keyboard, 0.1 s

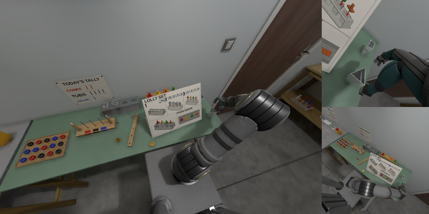R 400 609 461, 0 100 0, -8 0 100, 69, tips 13 -2 104, 18 80 105, 4 80 105. Base. Camera 757, 0 80 60, 100 0 0

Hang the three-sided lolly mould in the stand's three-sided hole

> a2 f13 w5 q1
